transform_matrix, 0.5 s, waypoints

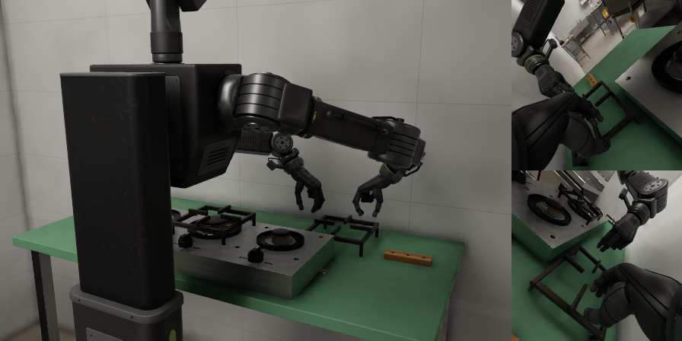R 553 -298 98, -1 1 -100, 0 100 1, 25, tips 12 21 104, 20 58 105, 5 59 105, -8 34 56, -18 33 50. L 510 -131 101, -1 1 -100, 0 100 1, 26, tips 13 -20 104, 19 -58 105, 5 -59 105, -9 -33 56, -18 -32 50. Base. Camera -734 -637 521, 86 47 -22, 48 -88 -1
right matrix: -1.000 -0.002 -0.009 0.553 -0.002 1.000 0.009 -0.298 0.009 0.009 -1.000 0.098; gripper: 0.025; thumb: 0.012 0.021 0.104; index: 0.020 0.058 0.105; middle: 0.005 0.059 0.105; ring: -0.008 0.034 0.056; little: -0.018 0.033 0.050
left matrix: -1.000 0.001 -0.013 0.510 0.001 1.000 0.006 -0.131 0.013 0.006 -1.000 0.101; gripper: 0.026; thumb: 0.013 -0.020 0.104; index: 0.019 -0.058 0.105; middle: 0.005 -0.059 0.105; ring: -0.009 -0.033 0.056; little: -0.018 -0.032 0.050
base: 0.000 0.000 0.000

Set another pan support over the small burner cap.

right matrix: -1.000 -0.004 -0.006 0.562 -0.004 1.000 -0.002 -0.309 0.006 -0.002 -1.000 0.096; thumb: 0.012 0.020 0.104; middle: 0.006 0.058 0.105; ring: -0.008 0.034 0.055
left matrix: -1.000 -0.002 -0.003 0.519 -0.002 1.000 0.001 -0.145 0.003 0.001 -1.000 0.098; thumb: 0.012 -0.021 0.104; middle: 0.005 -0.058 0.105; little: -0.017 -0.032 0.050
